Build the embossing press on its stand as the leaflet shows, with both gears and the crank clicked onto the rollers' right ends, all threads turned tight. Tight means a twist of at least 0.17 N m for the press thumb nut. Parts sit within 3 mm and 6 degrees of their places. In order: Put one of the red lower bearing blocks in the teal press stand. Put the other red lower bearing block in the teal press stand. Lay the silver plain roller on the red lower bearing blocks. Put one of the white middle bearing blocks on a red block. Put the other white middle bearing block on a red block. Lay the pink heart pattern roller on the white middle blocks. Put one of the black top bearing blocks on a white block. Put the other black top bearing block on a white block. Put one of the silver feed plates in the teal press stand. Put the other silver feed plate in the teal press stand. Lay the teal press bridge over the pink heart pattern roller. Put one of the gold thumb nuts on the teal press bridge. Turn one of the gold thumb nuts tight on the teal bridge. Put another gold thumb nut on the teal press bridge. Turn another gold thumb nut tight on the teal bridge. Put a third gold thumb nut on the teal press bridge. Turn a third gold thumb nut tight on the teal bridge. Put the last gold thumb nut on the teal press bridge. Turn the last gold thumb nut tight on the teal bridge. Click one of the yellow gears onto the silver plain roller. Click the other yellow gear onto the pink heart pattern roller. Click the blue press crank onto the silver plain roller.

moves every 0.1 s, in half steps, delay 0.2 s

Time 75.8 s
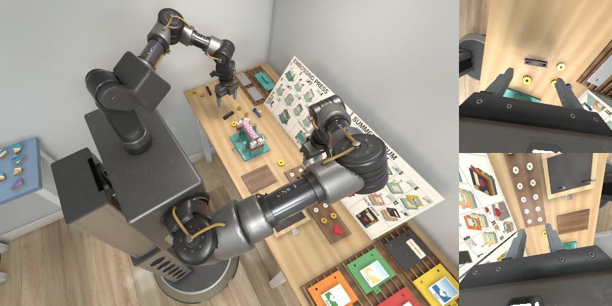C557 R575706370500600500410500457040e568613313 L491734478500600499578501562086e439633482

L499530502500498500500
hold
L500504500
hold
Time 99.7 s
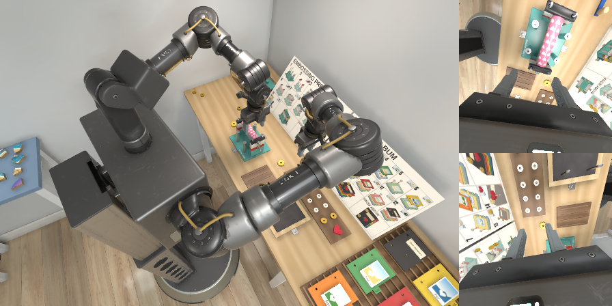C557 R568706389500600500417500445040e569613329 L517706418500600500583500555070e473613450

R498500501 B500500572
B500500578
B500500580
R498498501 B500500582
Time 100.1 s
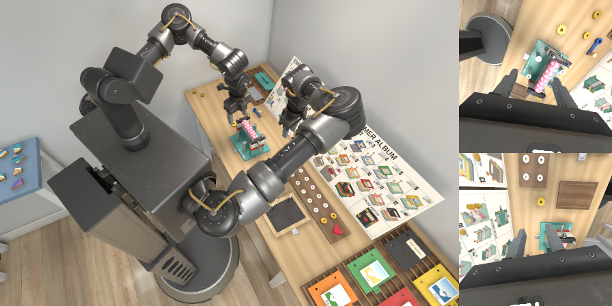C557 R551706416500600500430500428040e565613357 L496706434500600500570500572070e447613455

L497498499 B500500584
B500500583
B500500581
B500500579
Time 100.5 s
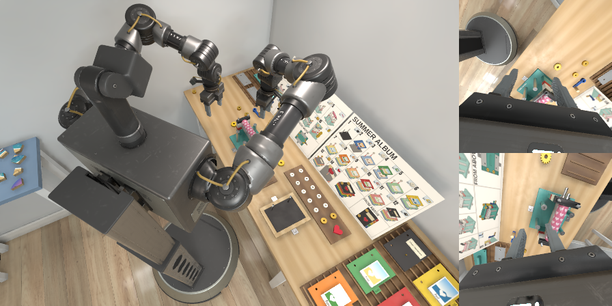C557 R526706442500600500449500414040e554613388 L468706446500600500551500586070e416613455

L500500500 B500500574
B500500569
B500500561
R502500498 L502500498 B500500553
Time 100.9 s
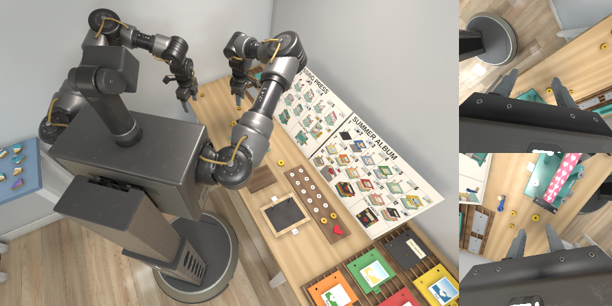C557 R503706458500600500467500406040e538613413 L445706450500600500533500594070e388613448

B500500545
B500500536
B500500526
R504500498 L504500500 B500500514
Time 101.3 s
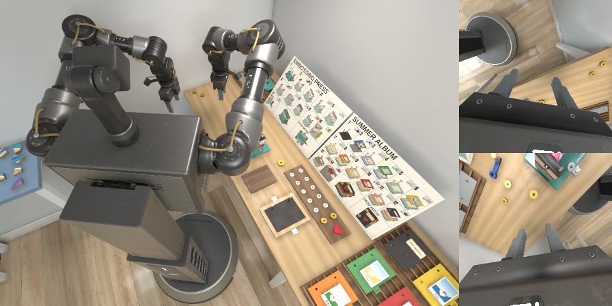C557 R484706466500600500480500402040e525613426 L428706450500600500520500598070e373613441

B502500505
B511500500
B525500499
B540500499
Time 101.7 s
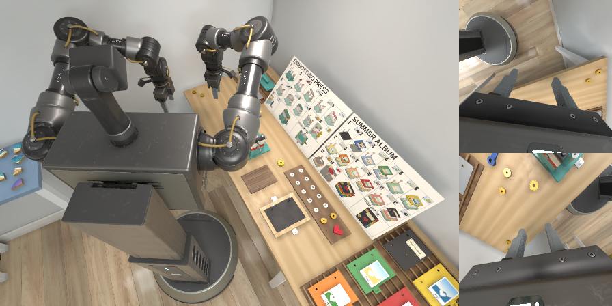C557 R481706468500600500482500402040e523613430 L426706451500600500518500598070e370613441

B551500500
B558500500
B560500500
B556500499
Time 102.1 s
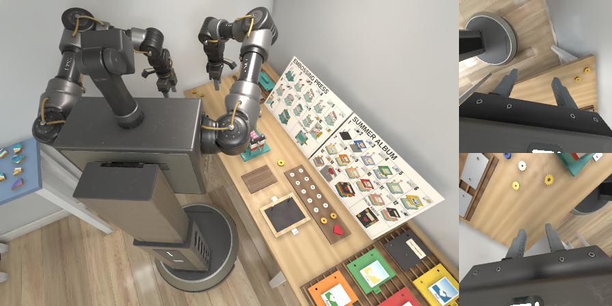C557 R483706491500600500482500402040e524613449 L427707475500600500518500598070e371613460

L501496494 B547500500
B536500500
B522500500
B509500498
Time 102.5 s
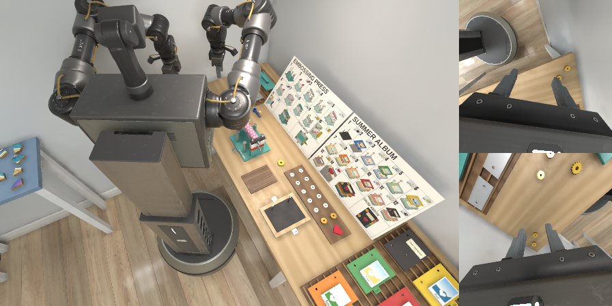C557 R484707509500600499482499402040e526613470 L428707492500600499518501598070e373613480

B501500493
B499500484
B499500474
R506502502 L504502502 B499500464
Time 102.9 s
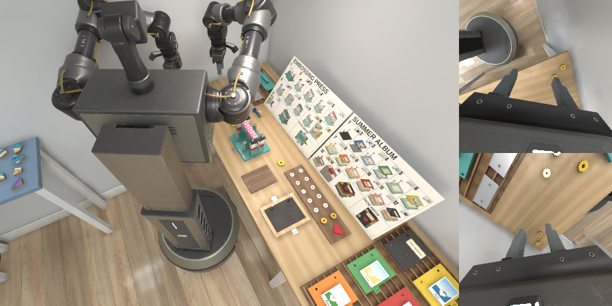C557 R488706508500600500479500402040e528613470 L431706493500600500521500598070e375613484

L506502504 B500500456
B501500447
B500500440
R502498496 B500500433
